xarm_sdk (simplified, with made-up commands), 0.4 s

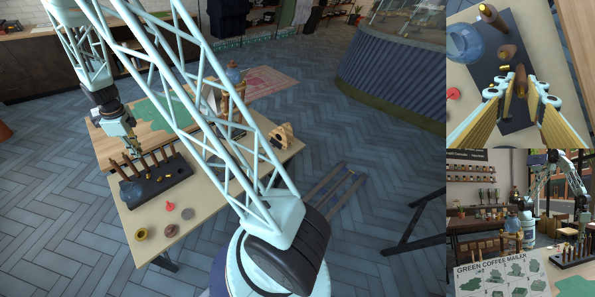R 746 182 939, 0 0 -100, 86 -50 0, 23. Base. Camera 43 163 1581, 53 -40 -75, -60 -80 0
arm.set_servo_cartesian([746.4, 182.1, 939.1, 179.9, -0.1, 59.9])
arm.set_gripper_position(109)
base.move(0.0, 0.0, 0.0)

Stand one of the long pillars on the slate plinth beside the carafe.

arm.set_servo_cartesian([737.9, 174.5, 971.1, 179.9, -0.1, 59.9])
arm.set_gripper_position(0)
